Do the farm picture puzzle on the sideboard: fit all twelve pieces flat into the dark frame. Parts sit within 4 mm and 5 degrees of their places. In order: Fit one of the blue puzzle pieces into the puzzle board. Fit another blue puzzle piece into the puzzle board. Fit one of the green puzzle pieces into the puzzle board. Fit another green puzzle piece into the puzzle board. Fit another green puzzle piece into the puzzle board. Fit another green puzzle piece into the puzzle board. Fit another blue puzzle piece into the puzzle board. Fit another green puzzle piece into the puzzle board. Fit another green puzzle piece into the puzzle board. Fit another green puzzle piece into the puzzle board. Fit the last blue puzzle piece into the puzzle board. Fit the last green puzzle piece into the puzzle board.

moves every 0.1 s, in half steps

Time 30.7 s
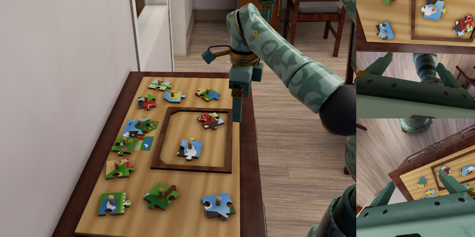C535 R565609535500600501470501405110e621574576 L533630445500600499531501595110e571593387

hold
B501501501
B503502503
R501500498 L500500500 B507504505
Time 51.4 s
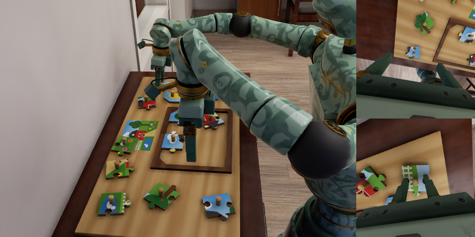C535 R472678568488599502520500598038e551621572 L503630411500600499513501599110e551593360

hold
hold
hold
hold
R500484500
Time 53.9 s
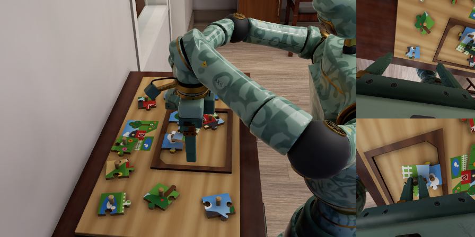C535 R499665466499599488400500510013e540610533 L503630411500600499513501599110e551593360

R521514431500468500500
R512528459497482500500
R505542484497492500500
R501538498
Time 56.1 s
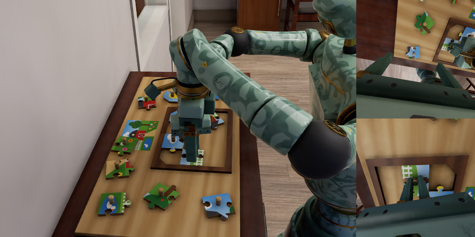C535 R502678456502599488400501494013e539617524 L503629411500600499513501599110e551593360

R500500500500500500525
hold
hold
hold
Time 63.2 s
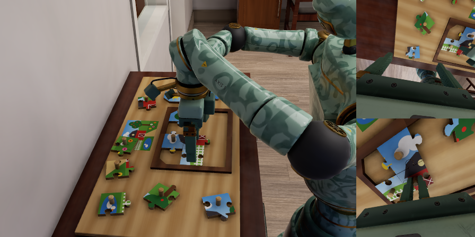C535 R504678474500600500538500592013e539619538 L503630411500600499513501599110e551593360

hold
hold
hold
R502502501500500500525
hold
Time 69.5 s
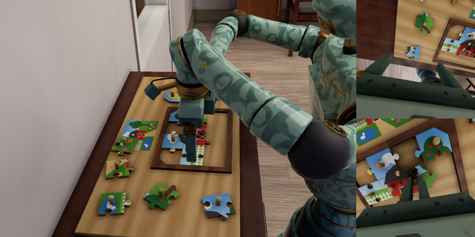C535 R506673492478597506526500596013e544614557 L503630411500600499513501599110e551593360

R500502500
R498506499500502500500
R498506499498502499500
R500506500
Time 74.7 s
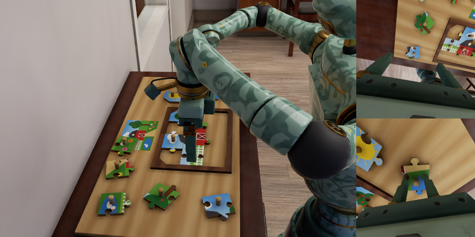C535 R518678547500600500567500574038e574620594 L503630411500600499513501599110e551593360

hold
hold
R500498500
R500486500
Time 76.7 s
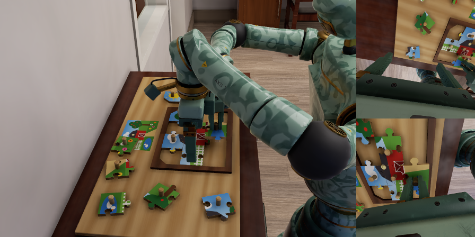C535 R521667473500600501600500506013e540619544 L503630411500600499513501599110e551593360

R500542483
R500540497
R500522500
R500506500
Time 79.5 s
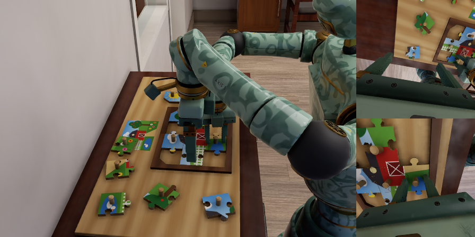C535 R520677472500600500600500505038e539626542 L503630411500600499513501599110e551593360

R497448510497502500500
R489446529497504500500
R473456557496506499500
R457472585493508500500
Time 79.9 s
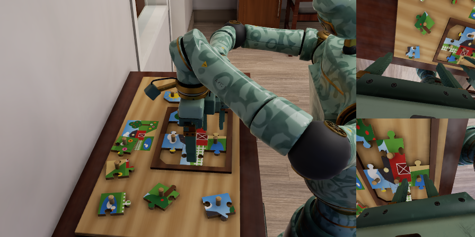C535 R517667478500600498600500503038e541620548 L503630411500600499513501599110e551593360

R449484607490510500500
R444492617488512499500
R443496619490512500500
R443498619490512500500
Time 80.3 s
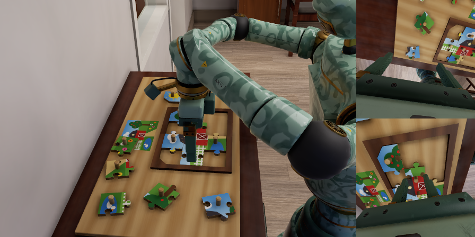C535 R506665502500600490600500495038e548621566 L503630411500600499513501599110e551593360

R440498620489514502500
R440498620489514502500
R443502619490512503500
R445512613490512503500
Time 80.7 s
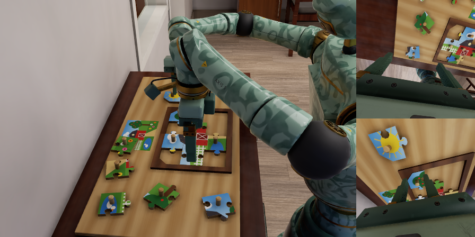C535 R493665527498598482599499486038e554622577 L503630411500600499513501599110e551593360

R452520596493510502500
R465524571496508502500
R479520542
R491510516499502502500
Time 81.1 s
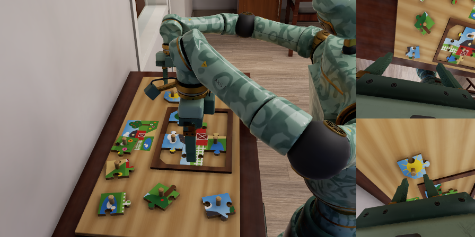C535 R485670544496597478598499480038e556624579 L503630411500600499513501599110e551593360

R499502502
hold
hold
hold
R500514500
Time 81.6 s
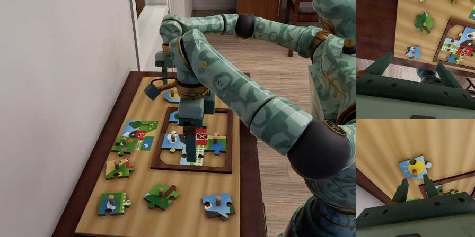C535 R485670544496597478598500480038e556625579 L503630411500600499513501599110e551593360

R500530500
R502536501
R502530501
R500518500
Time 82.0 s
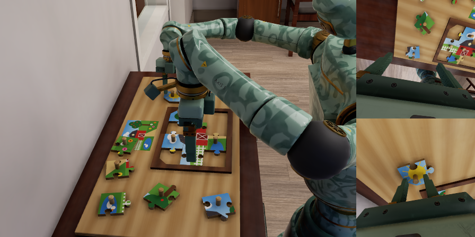C535 R485677544496597478598500480038e556628580 L503630411500600499513501599110e551593360

hold
hold
R503498500
hold
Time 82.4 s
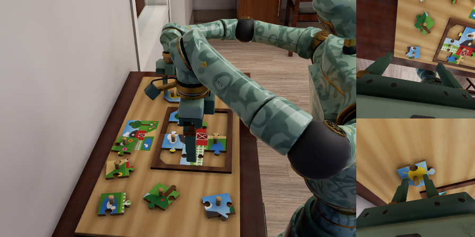C535 R485677544496597478598500480038e556629579 L503630411500600499513501599110e551593360

R502498501500500500462
R500498500
hold
hold
R503496500
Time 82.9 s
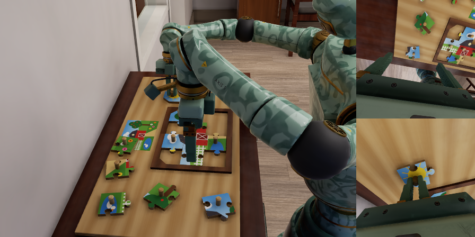C535 R485677544496597478598500480013e556629579 L503630411500600499513501599110e551593360

R503476500
R501454496
R501444478
R502450457
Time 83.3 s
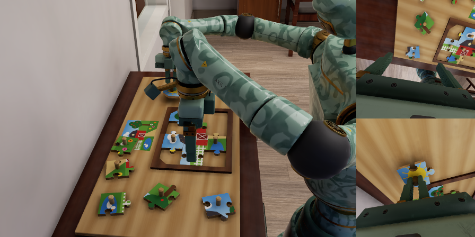C535 R485670542495597478598500480013e556625579 L503629411500600499513501599110e551593360

R502464427
R500478401
R502490385
R503496378500500500500
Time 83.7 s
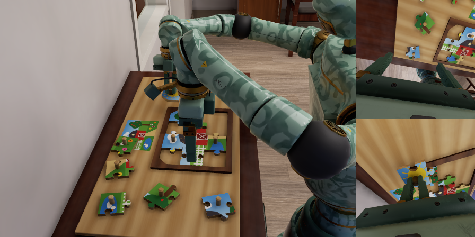C535 R485665523496597478598500480013e550622571 L503630411500600499513501599110e551593360

R504500376
R501500377
R501498377
R501498377
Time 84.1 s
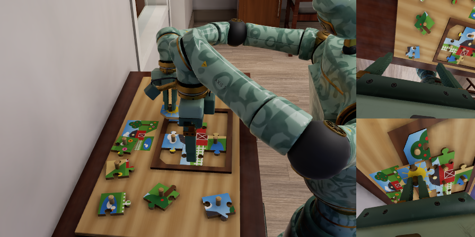C535 R485665497496597478598500480013e543623555 L503630411500600499513501599110e551593360

R503498378
R503500378
R502500382
R502500392
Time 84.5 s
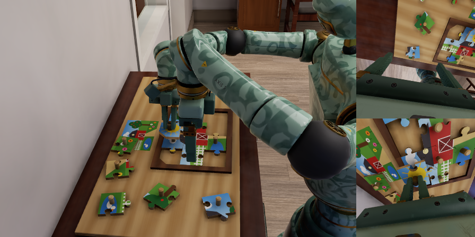C535 R485665471496597478598499480013e539622534 L503630411500600499513501599110e551593360

R501508417
R501520441
R500534473
R500542493
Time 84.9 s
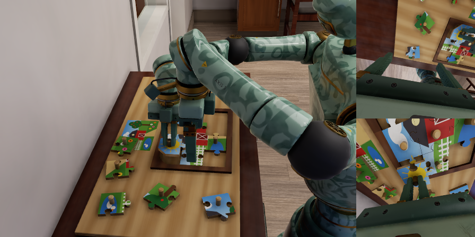C535 R486669458496597478598500480013e539624521 L503630411500600499513501599110e551593360

R499530502500500500500
R502514501
hold
hold
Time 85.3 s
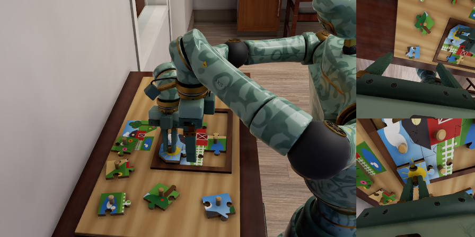C535 R486673458496597478598500480013e539626522 L503630411500600499513501599110e551593360

hold
hold
R500502500
R500506500
R502508501
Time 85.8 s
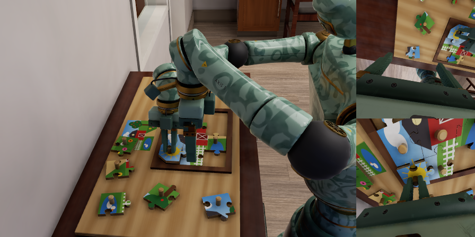C535 R485674458496597478598500480013e539627522 L503630411500600499513501599110e551593360

R502506501
R502504501
R500504500
R500506500
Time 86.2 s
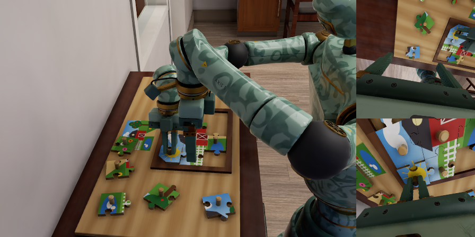C535 R485676458496597478598500480013e538628522 L503630411500600499513501599110e551593360

R500508500
R502506501
R502506501
hold
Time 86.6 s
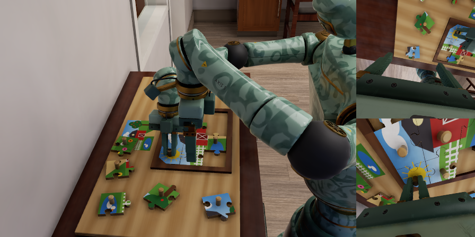C535 R485677458496597478598500480013e538629522 L503630411500600499513501599110e551593360

hold
R503500500500500500525 L502498501500500500460
L502498501500500500460
L500498500500500500460
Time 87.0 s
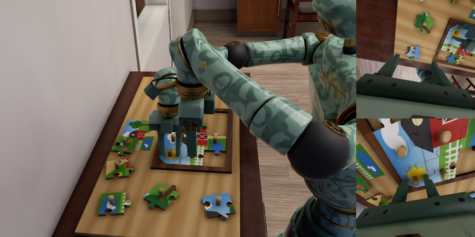C535 R486677458496597478598500480038e538629522 L503629411500600499513501599068e551593360

L501500498500500500460
hold
hold
R500494500 L500500503
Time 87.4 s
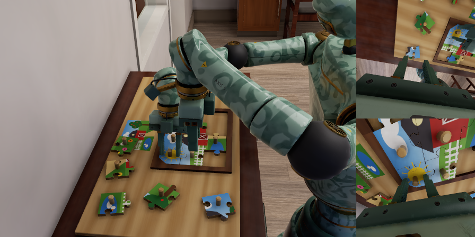C535 R486677458496597478598500480038e538629522 L503630411500600499513501599038e551593360

R500476500 L492516504500502503500
R503454502 L480536507
R510446520500498500500 L465564511501504506500
R521450543503496500500 L453584517501506508500
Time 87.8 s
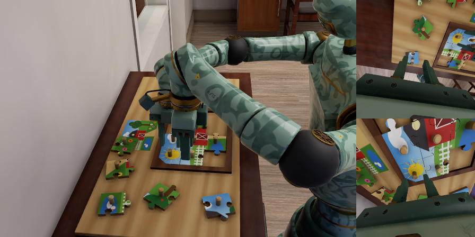C535 R487669461496597478598500481038e538624524 L497640412498600500515500599038e547598361

R534464575506492499500 L445598521503506510500
R548478597507490498500e508494610 L441604523503506510500
R555492615507488498500 L442602522502506511500
R559498620507486498500 L446594520502506511500
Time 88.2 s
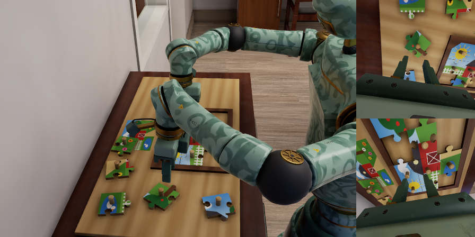C535 R496665481497598482599501488038e540622545 L485661417492600501520500598038e540610363

R561500624510486497500 L458574514503504510500
R562500625510488497500 L471550509502504507500
R561500624510488497500 L486524505
R561500624510488497500
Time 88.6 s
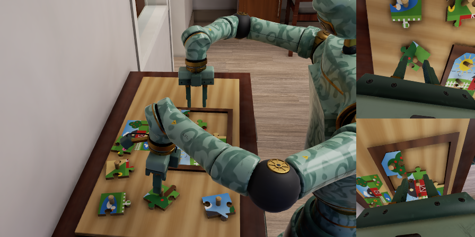C535 R509665507499599488600500497038e549621569 L480671419489599503522500598038e537617365

R561496624508486499500 L500500500
R561490624508486499500
R561486624510488500500
R559486623511488498500
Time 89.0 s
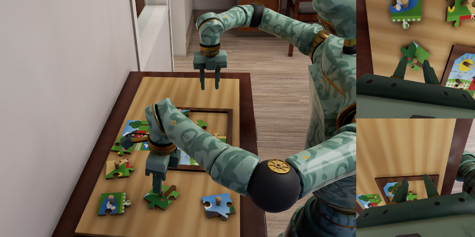C535 R521663533499600494600501506038e566618588 L480671419488599503522500598038e537617365

R557486619508488499500
R554488609508488499500
R543490586507490500500
R531494560506494499500
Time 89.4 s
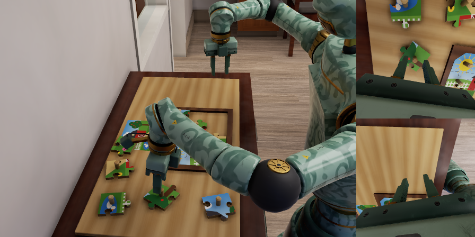C535 R531660553499600499599501514038e584617600 L480671419488599503522500598038e537617365

R515496531
R505498511
hold
hold
L502498501
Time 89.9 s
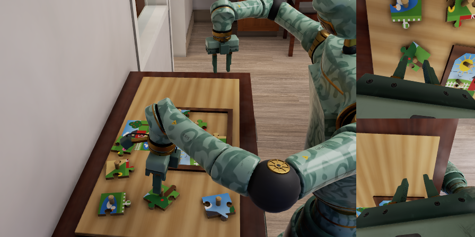C535 R532660555500600500599500514038e587617601 L480671419488599503522500598038e537617365

hold
L502498501
hold
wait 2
L503514500
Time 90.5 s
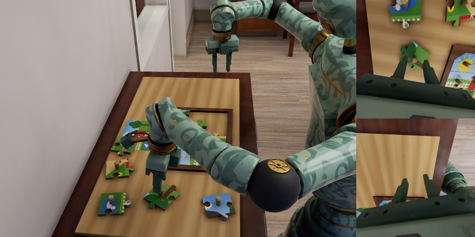C535 R532660555500600500599500514038e587617601 L480671419488599503522500598038e537617365

L504530498
L502538497
L501532498
L503518500
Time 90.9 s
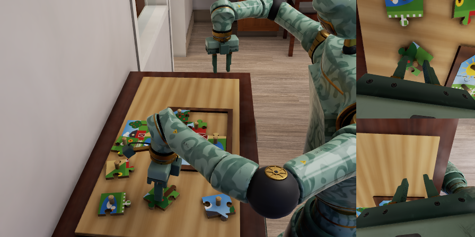C535 R532660555500600500599500514038e587617601 L480678419488599503522500598038e537621365

hold
L501500498
hold
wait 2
L502498501500500500463
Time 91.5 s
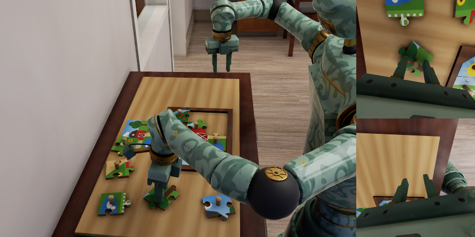C535 R532660555500600500599500514038e587617601 L480678419488599503522500598038e537621365

hold
hold
hold
L501486498
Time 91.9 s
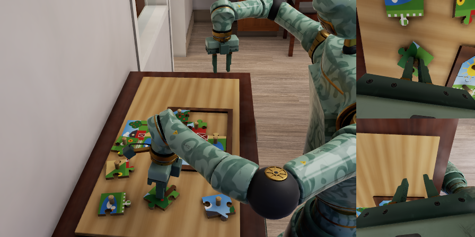C535 R532660555500600500599500514038e587617601 L480678419488599503522500598013e537621365

L501464498
L505448511500504500500
L511446533500510500500
L521456563500520500500
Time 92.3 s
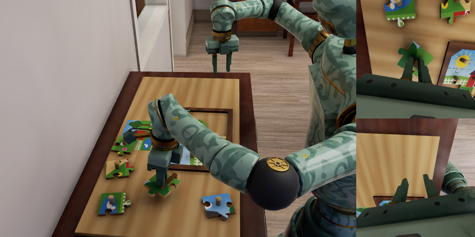C535 R532660555500600500599500514038e587617601 L482668423488599503527500596013e536617366

L530472594500530500500
L537484616499538502500
L541494627500542500500
L542498630500544500500
